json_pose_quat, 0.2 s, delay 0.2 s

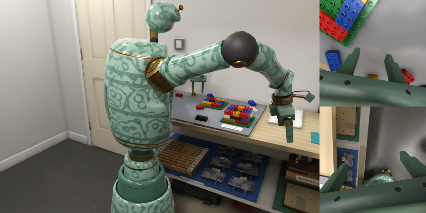R 519 -362 164, 26 -1 -97, -36 -93 -9, 110. L 457 470 80, 0 0 -100, -96 29 0, 53. Base. Camera -95 -1096 571, 17 92 -35, 98 -18 -1
{"right": {"position": [0.519, -0.362, 0.164], "rotation": [0.022, -0.973, 0.189, -0.130], "gripper": 0.110}, "left": {"position": [0.457, 0.470, 0.080], "rotation": [0.000, -0.597, 0.803, -0.003], "gripper": 0.053}, "base": [0.000, 0.000, 0.000]}

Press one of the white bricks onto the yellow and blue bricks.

{"right": {"position": [0.519, -0.363, 0.163]}, "left": {"position": [0.397, 0.583, 0.083], "rotation": [0.001, -0.732, 0.681, -0.004]}}
